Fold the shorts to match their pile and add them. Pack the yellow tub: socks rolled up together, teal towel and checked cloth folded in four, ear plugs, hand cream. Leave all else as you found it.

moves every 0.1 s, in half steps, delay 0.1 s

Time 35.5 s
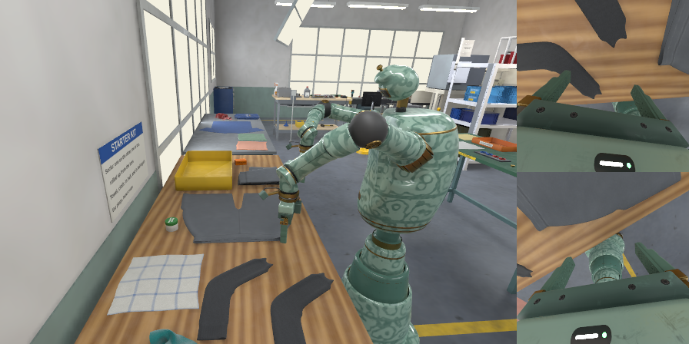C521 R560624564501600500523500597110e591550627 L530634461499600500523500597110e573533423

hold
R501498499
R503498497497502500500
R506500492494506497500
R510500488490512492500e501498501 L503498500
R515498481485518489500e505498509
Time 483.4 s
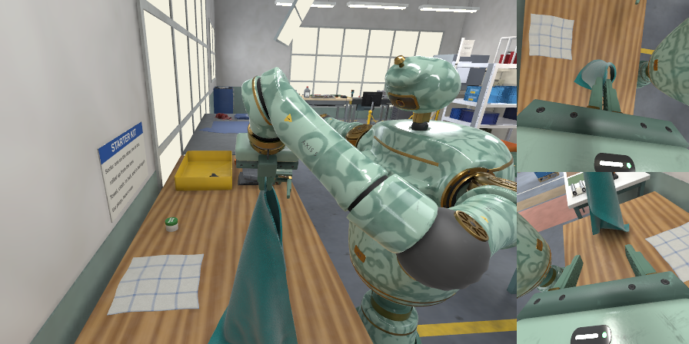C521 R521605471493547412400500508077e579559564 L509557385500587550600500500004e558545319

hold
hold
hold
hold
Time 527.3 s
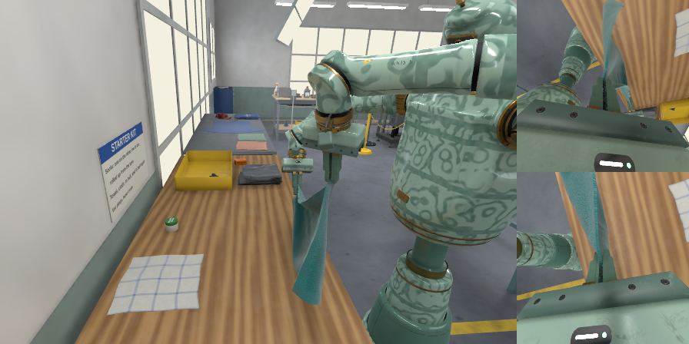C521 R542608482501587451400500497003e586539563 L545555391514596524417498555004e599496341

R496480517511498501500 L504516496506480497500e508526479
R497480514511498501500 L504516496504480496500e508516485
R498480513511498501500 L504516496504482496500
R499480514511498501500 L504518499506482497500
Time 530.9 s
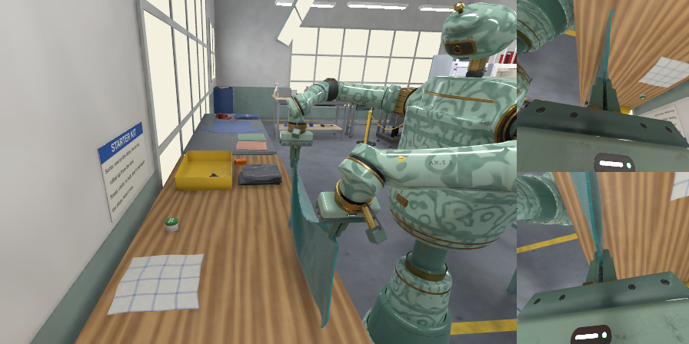C521 R538587495500600500400500491003e578522555 L548587387496588547400500491004e611522325

R500552500e496560504 L501552501e499568496
R501546499e497554503 L503546500e499562496
R503534500e497544503 L501534499e499550496
R501536501e497544503 L500534500e499552496
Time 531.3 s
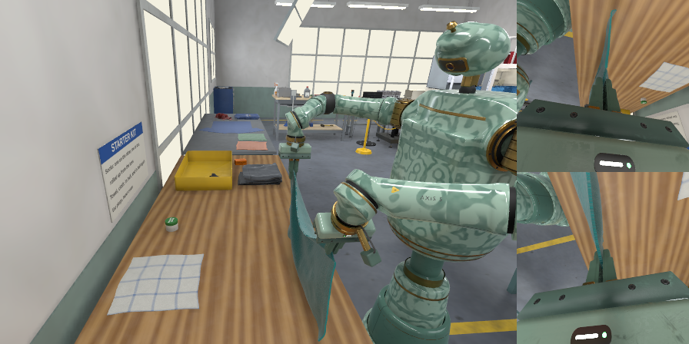C521 R538599495500600500400500491003e577535556 L548599387496588547400500491004e611537324

R501538501e496548504 L501538501e499558496
R500530500e496544504 L501532501e500556494
R500516500e497528503 Le502540496
R503502500e500512503 L501502499
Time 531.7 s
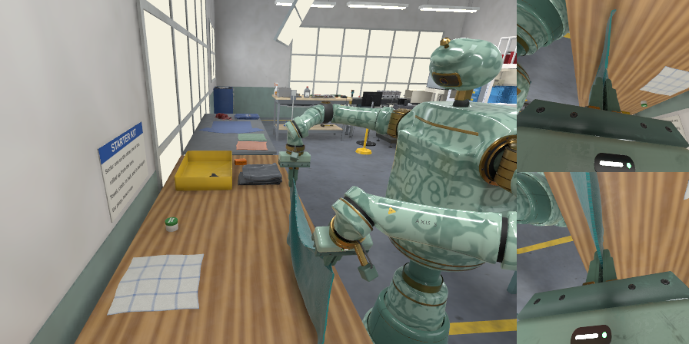C521 R538606495500600500400500491003e576545557 L548606387496588547400500491004e611548323

R503496500
hold
hold
hold
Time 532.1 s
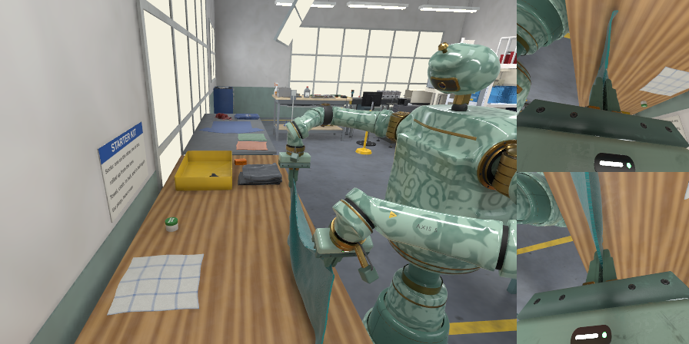C521 R538607495500600500400500491003e576546557 L548607387496588547400500491004e611551323

hold
hold
hold
hold
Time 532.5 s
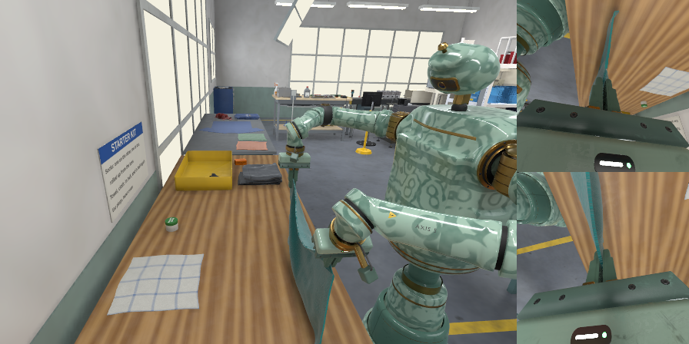C521 R538607495500600500400500491003e576546557 L548607387496588547400500491004e611551323

hold
hold
hold
hold
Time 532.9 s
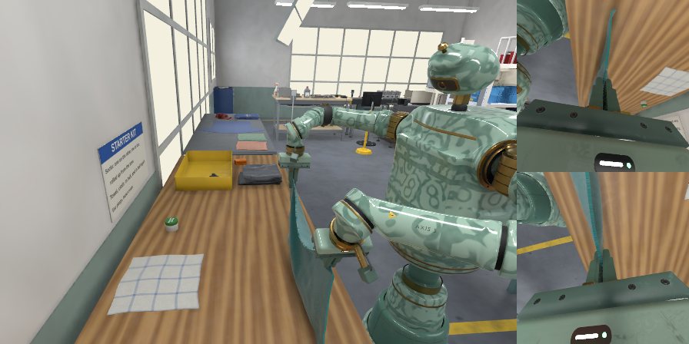C521 R538607495500600500400500491003e576546557 L548607387496588547400500491004e611551323

hold
hold
hold
hold
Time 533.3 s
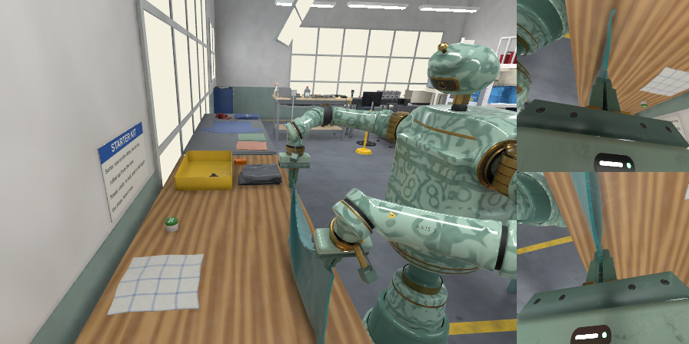C521 R538607495500600500400500491003e576546557 L548607387496588547400500491004e611551323

hold
hold
hold
hold
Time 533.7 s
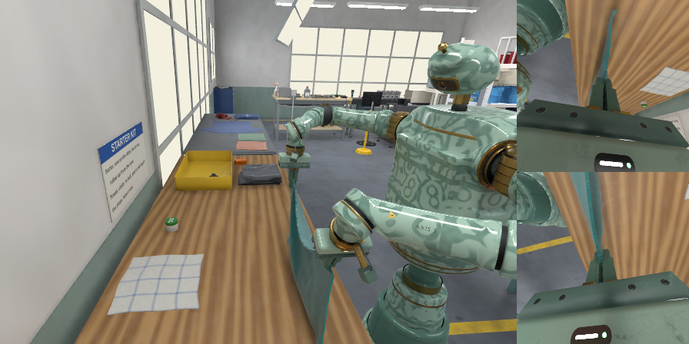C521 R538607495500600500400500491003e576546557 L548607387496588547400500491004e611551323

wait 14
R494508503 L494506497
R488516505 L488516492
R484520504 L483520491
R484520504 L485518492
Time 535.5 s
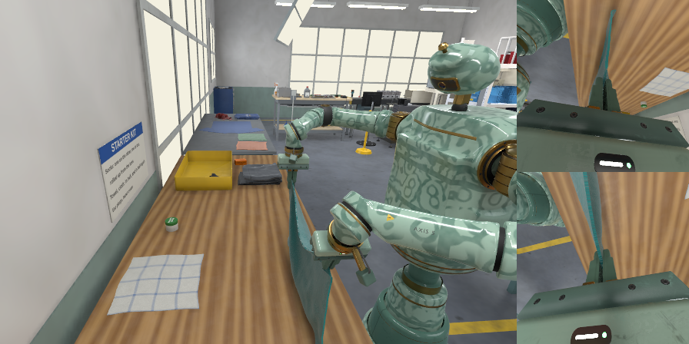C521 R537609496500600500400500491003e576547557 L547609386496588547400500491004e610552323

R484518504 L486518494
R484518501 L483518494
R480520499 L482520495
R480520499500500500500 L482520498
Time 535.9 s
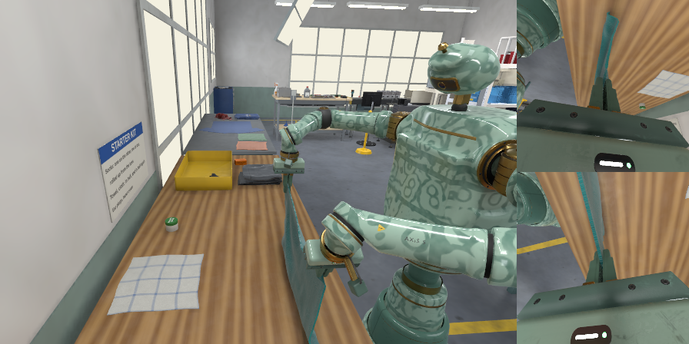C521 R533613496500600500400500491003e575550555 L543613385496588547400500491004e608553325

R480520499 L480520499
R480518499 L479520498
R479520498 L479520498
R479522498 L479520498
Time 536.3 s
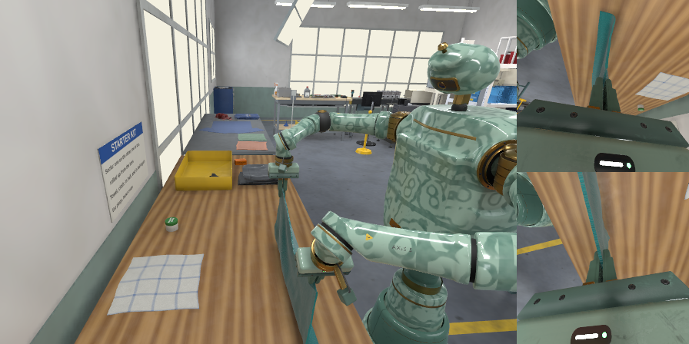C521 R529618496501600500400501491003e573553552 L539618384496588547400501491004e605556327

R478522496 L477522499
R477522499 L476522498
R477522499 L476522498499500501500
R476522498 L476524498
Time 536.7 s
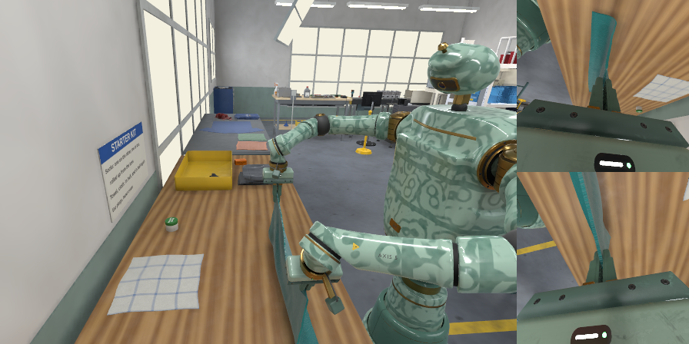C521 R523623495501600500400501491003e571556549 L533623384496588547400501491004e601559330

R476524498500500503500 L476524498498498504500
R475524499500500506500 L476524498500498506500
R475524499498500507500 L476524498500500506500
R476522498498500507500 L475524499498500507500
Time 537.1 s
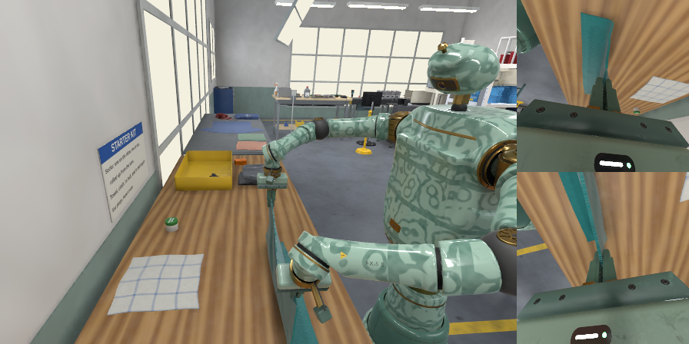C521 R518628495499600500400499491003e570560545 L528628383495588547400499491004e597562334

R476522498501500507500 L475522499498498507500
R476524498501498507500 L476522498498498507500
R476524498498498507500 L478522496498500507500
R477522499498500507500 L477524499500500506500
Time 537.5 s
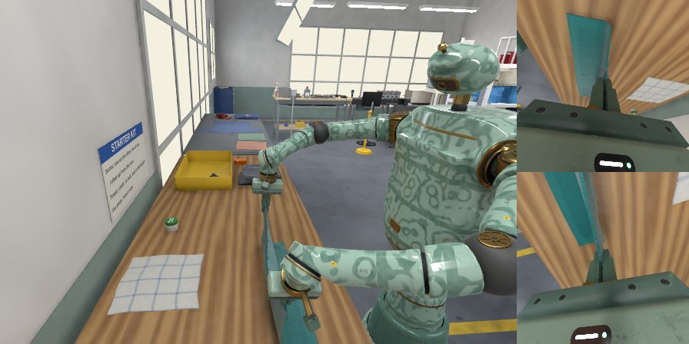C521 R512634494495600500401495491003e569563541 L522633383491588546401494491004e594565338

R477522499500500506500 L477524499500500506500
R477522499500500506500 L476522498498500507500
R479522498500500508500 L478522496498498507500
R477520499499500511500 L479520498500498508500
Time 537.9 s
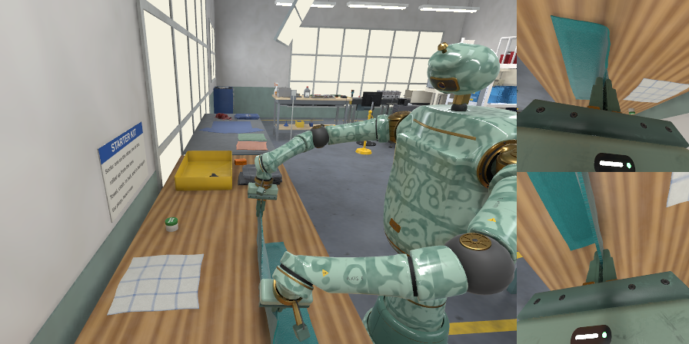C521 R507639494491600499401491491003e568567538 L517639383488588546401491491004e592569342

R480520499500500508500 L479520498498500510500
R482520498500500508500 L479520498498500510500
R479520498500500508500 L479518498500500508500
R480518499500500508500 L480520499500500508500
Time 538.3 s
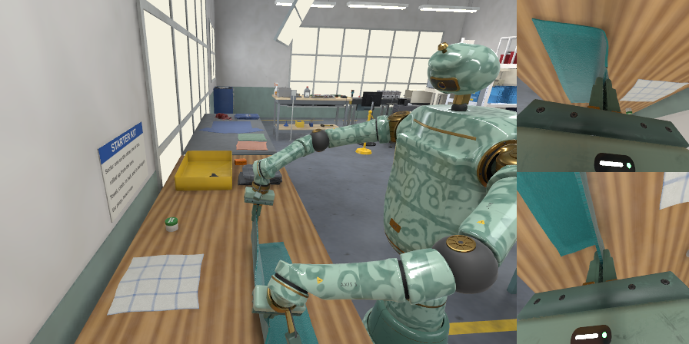C521 R503644493485599499402485491003e568570535 L513644382482587545402485491004e590572346

R483518499500500508500 L482520498500498508500
R483518499500500508500 L482518498500498508500
R482518498500500508500 L482518498500500508500
R485518498500500508500 L483516499498500507500
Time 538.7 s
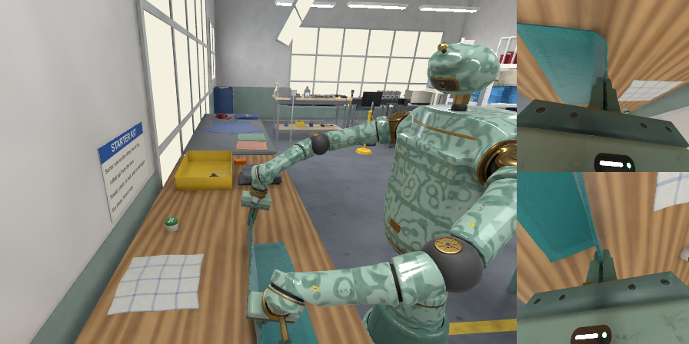C521 R498648493480598498402480491003e568573532 L508648381478586545403479491004e588576350

R490510501 L489508499
L497502500
R500498500499500501500 L501500499500500503500
hold
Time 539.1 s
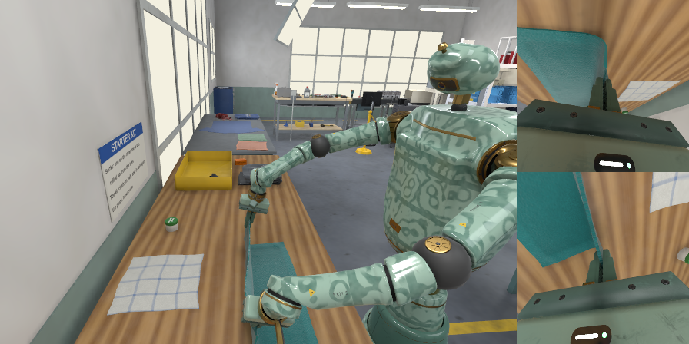C521 R496651493477597498403476491003e568574530 L506651382475586545403477491004e587577353

hold
hold
hold
hold
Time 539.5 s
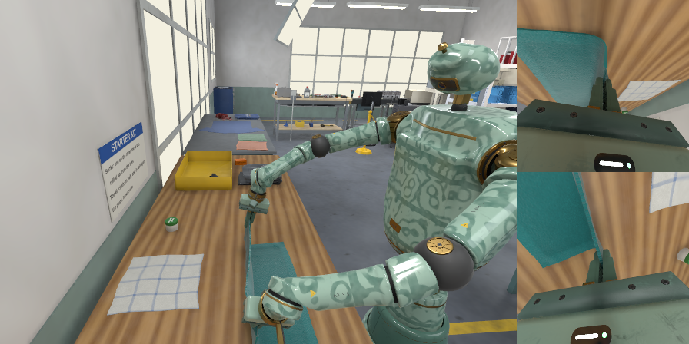C521 R496651493476597498403476491003e568574530 L506651381475586545403476491004e588578353

R508498503501500507500 L511500501497500506500
R517498504499500511500 L522500504497500511500
R522498504498500515500e514492544 L528498504498500515500
R524498505498500515500 L528498504499500514500
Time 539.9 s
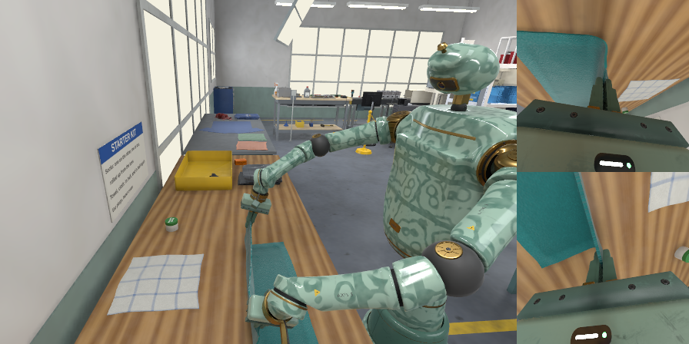C521 R497651493472596498404472491003e569574534 L508651382471585543404472491004e591577348

R522498507499500514500 L527498505499500514500
R522500504499500514500 L527500505497500514500e526488466
R522500504498500515500 L527500505497500514500
R524500505498500515500 L528500504498500515500
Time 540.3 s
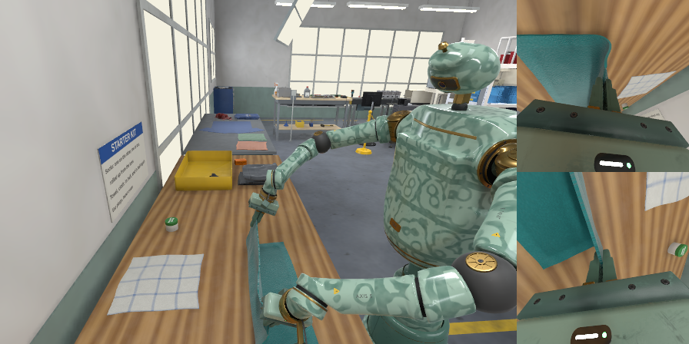C521 R502651494461592497408461491003e572573543 L514651383462583541408462492004e597575339

R524502505498500515500 L529502506498498515500
R522502504498500515500 L528502504497498514500
R522506504498500513500 L528506504495498513500
R524508505499500511500 L529510506495498513500
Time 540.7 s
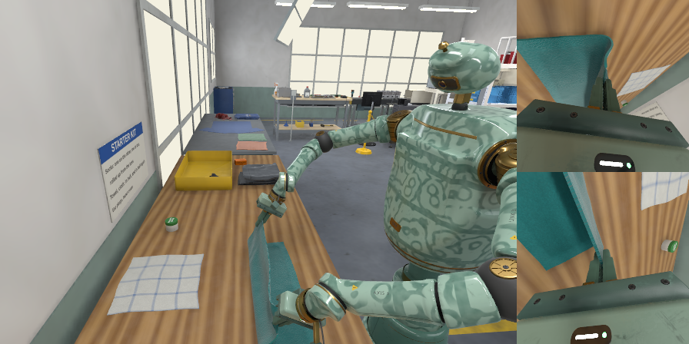C521 R507651495451587496413451492003e577575549 L519651384453579539413452492004e603574334

R525514504499500511500 L531514507495498513500
R524516505499500514500 L529516506495498513500
R524518505499500514500 L527518505495498513500
R522520504498500513500 L527520505495496513500
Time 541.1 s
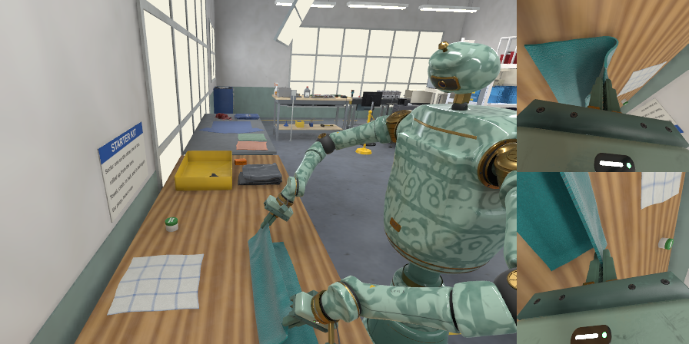C521 R512654496444582495418443492003e581578553 L526654385445576535418444493004e609577331

R522522504498500513500 L525520504495496513500
R522520504499500511500 L525518504495498513500e542546502
R521520502500500508500 L524518502495498510500e542546505
R521520502500500508500 L524520502497496508500e539542507
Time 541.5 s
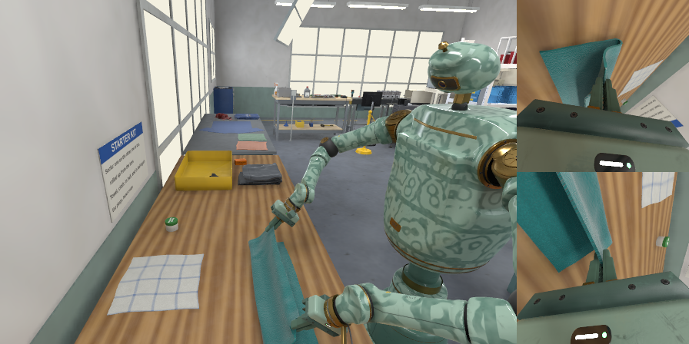C521 R517659497437577494423436493003e585583556 L531659386438572531423437493004e617585330

R520520504 L521520505495498507500e536540510
R520520504500500506500 L521520505495498507500e538538512
R518520502500500506500 L521520502497496506500e536536513
R518520502500500506500 L518518502497496506500e536536516
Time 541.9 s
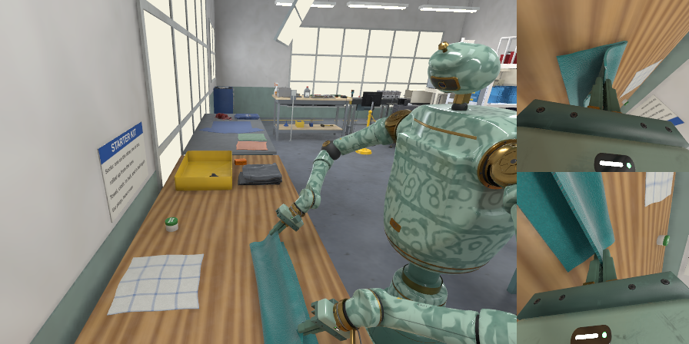C521 R522663498433574494426433493003e589587557 L536663386434570528426433494004e625594332

R517520501 L517520504497498506500e533534516
R517520501498500504500 L517520501497498506500e530528516
R515520502500500506500 L515520502498498504500e529526517
R514520503 L515518502498498504500e526524517
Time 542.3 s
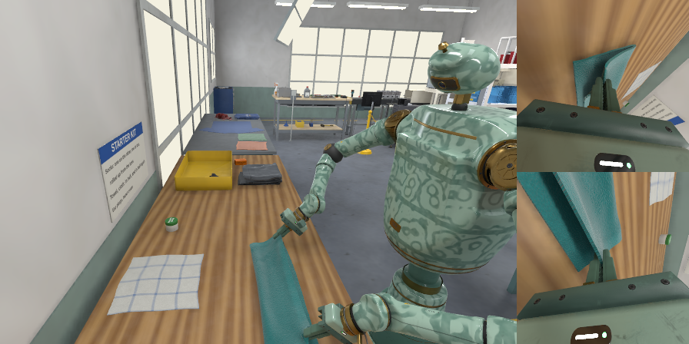C521 R525668498431572493428431493003e591590557 L540668387432569525428431494004e632601335

R510512502500500503500 L510512502e518516511
hold
R500498500
hold
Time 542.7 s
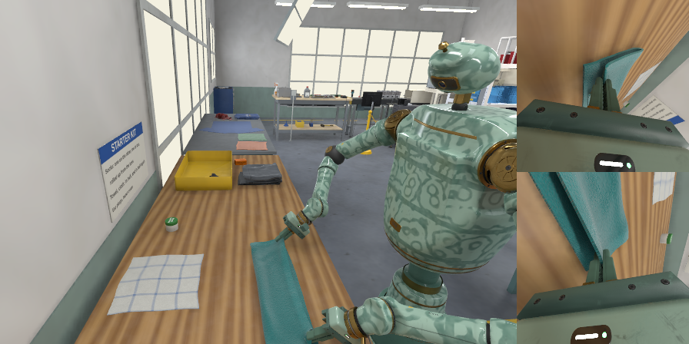C521 R527671498429571493430429494003e593592556 L542671387430568524429429494004e636604338

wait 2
R501502501 L504500499499500501500
R501502501500502500515 L507502499499498501515e514510506
R503498500 L504498502499498501514e515512508
R503494500500500500514 L503494500500500500516e511508506
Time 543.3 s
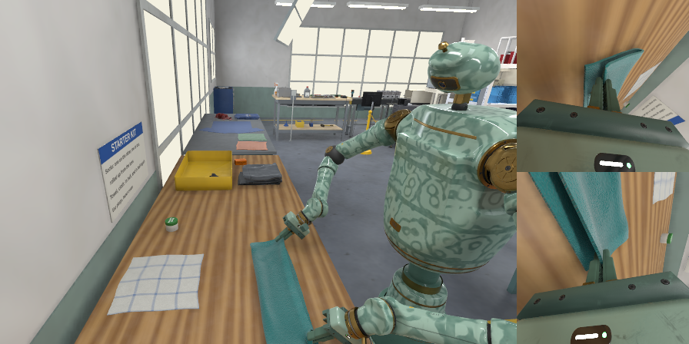C521 R527671498430571494430429494008e593592556 L543671387430568523430429494007e637605338

R513494502 L513492499500500500500e521506502
R527496503e507494510 L526494498e532508503
R541496503 L533496497e541508503
R544494503 L538494497e544506501
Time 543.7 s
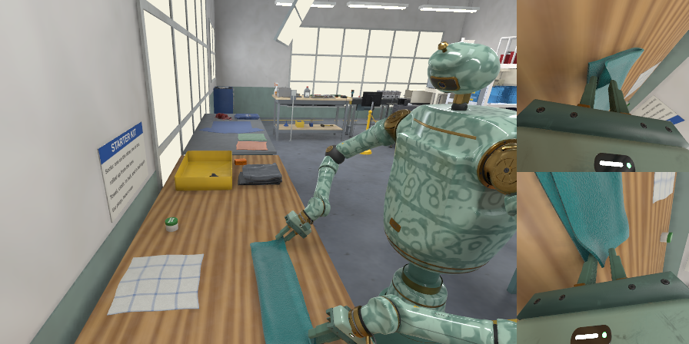C521 R530670499430571494429429494022e594592558 L546670386430568522429429494023e641606339

R547492504 L541492498
R544490503500500500505 L537490496500500500505
R527492503 L523494498
R508498500500500500497
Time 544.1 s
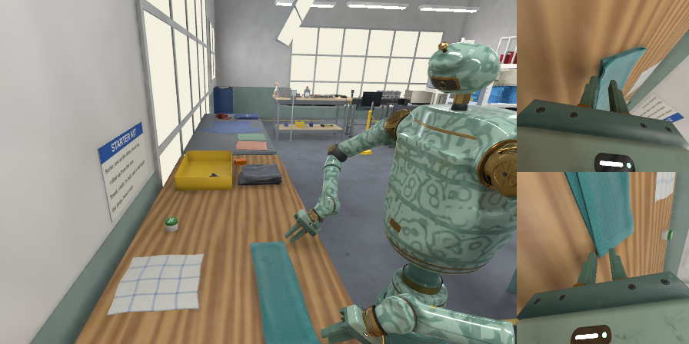C521 R540668500430571494430429494027e598591562 L554668386430568523430429494026e650606338

L500500500501500501497
hold
hold
hold
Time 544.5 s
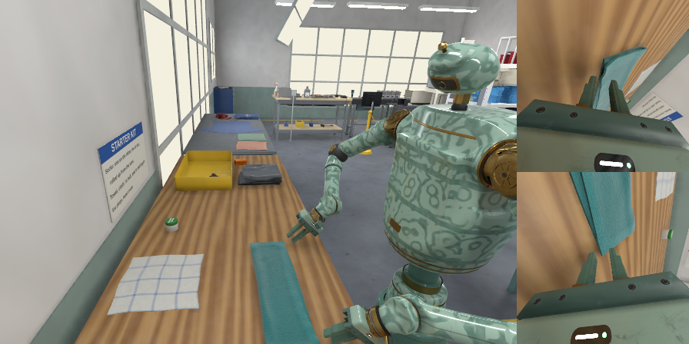C521 R541668500430571494429429494024e599592562 L555668386430567523430429494025e651606337

R508482500499502496505 L506482500492502494505
R516464499496506490510 L511464501485506489510
R517458498495508488500 L513458499484508488500
R517460495494508487505 L513460499482508486505
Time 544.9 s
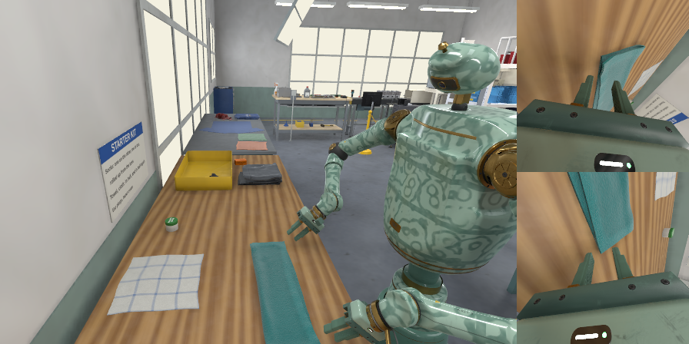C521 R543664500432573494427432496034e599590564 L556664386433571520427431499035e650604335

R512462495494508487500 L508462500482510486500
R507464493492510488500 L506464500484512488500
R505466493492516488500 L503466500482514489500
R503466492492518488504 L503466503483518491504
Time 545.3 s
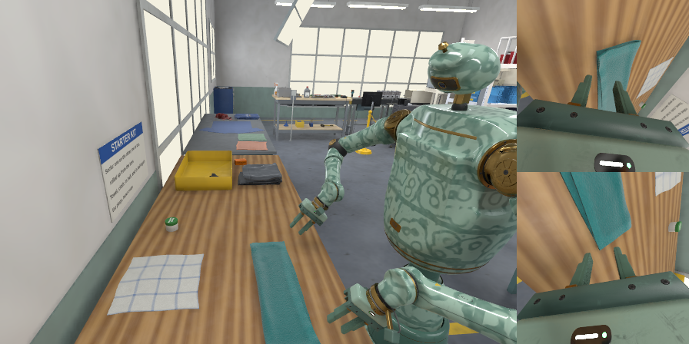C521 R545656498439579495421439505039e598586566 L558656386441579515422439513040e645599332

R502464490491520490500e485488495 L500466506483520491500
R502464490489520488500 L498466507482520492500
R502466487489520488500 L497466511482520492500
R501468486489520488504 L495466513482520492504
